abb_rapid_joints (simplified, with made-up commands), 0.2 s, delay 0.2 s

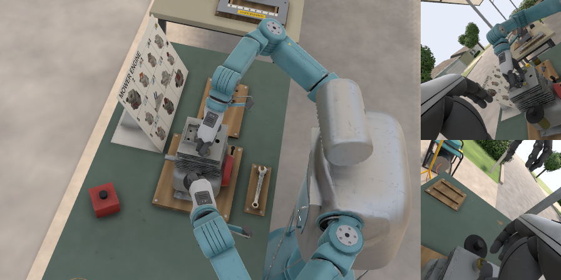R joints 122 35 -89 107 107 -57 1, 485 -25 1016, 2 4 -100, 32 95 4, 10, tips 17 29 107, 18 65 107, 6 44 74. L joints 106 65 -53 105 123 -73 -20, 479 211 1127, 13 -32 -94, -35 87 -34, 82, tips 15 2 125, 21 -96 126, 4 -96 125. Torso joints 187. Base. Camera 459 779 2169, 1 -59 -81, -99 -14 9
T_ROB_R: MoveAbsJ [122.3,35.3,-89.1,107.0,106.6,-57.1,1.5], v10, fine, tool0;
T_ROB_R: g_MoveTo 9.8;
T_ROB_R: Set_thumb [17.4,29.2,106.5];
T_ROB_R: Set_index [17.7,64.6,107.4];
T_ROB_R: Set_middle [6.2,43.5,74.2];
T_ROB_L: MoveAbsJ [105.6,64.9,-53.3,105.0,123.0,-72.9,-19.8], v10, fine, tool0;
T_ROB_L: g_MoveTo 82.4;
T_ROB_L: Set_thumb [15.0,1.8,124.6];
T_ROB_L: Set_index [20.7,-95.6,125.7];
T_ROB_L: Set_middle [4.1,-95.7,125.5];
Set_torso [186.5];
Set_base [0.0,0.0,0.0];

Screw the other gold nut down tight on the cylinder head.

T_ROB_R: MoveAbsJ [120.9,35.8,-90.1,108.4,104.3,-55.6,2.6], v30, fine, tool0;
T_ROB_R: g_MoveTo 10.0;
T_ROB_R: Set_thumb [18.0,29.3,106.0];
T_ROB_R: Set_index [17.7,64.6,107.3];
T_ROB_R: Set_middle [6.2,43.9,74.7];
T_ROB_L: Set_thumb [15.0,2.2,124.8];
T_ROB_L: Set_index [20.7,-95.8,125.7];
T_ROB_L: Set_middle [4.1,-96.2,125.5];
